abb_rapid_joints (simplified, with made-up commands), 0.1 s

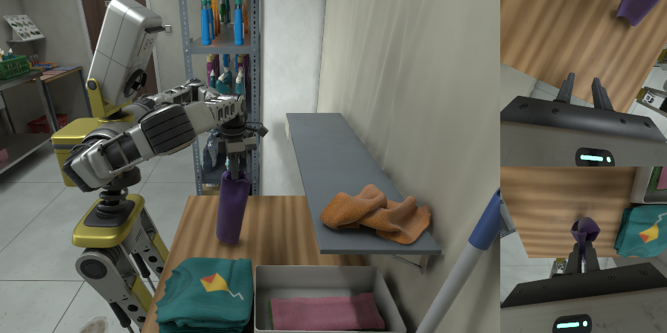R joints 121 25 -105 104 -63 83 60, 389 -63 1100, 0 -1 -100, 23 -97 1, 9. L joints 100 66 -107 118 -78 59 -27, 403 189 983, 10 -41 -91, -96 -27 1, 33. Torso joints 444. Base. Camera 462 -931 1559, -3 89 -45, 100 3 -1
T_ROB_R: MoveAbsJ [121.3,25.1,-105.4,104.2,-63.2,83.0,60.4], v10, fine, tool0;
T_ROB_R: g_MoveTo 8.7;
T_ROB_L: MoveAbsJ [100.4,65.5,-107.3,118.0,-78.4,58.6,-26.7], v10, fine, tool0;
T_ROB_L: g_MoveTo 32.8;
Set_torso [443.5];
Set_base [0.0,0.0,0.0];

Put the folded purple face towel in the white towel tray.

T_ROB_R: MoveAbsJ [123.7,26.9,-104.4,103.6,-61.0,85.7,55.0], v150, fine, tool0;
T_ROB_R: g_MoveTo 4.7;
T_ROB_L: MoveAbsJ [100.2,67.5,-106.3,118.2,-76.3,57.7,-29.6], v80, fine, tool0;
